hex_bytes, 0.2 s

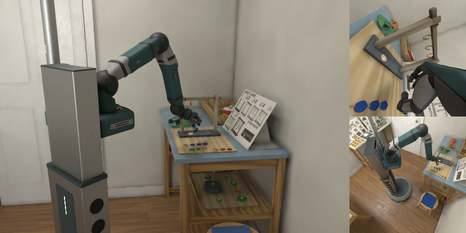R 141 547 1675, 50 86 9, 33 -28 90, 18, tips 17 24 106, 17 70 107, 6 43 74. Base. Camera 648, 0 27 96, 100 0 0

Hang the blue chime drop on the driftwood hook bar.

82073D8EA97284770CD11800800800800800800800800800800800800
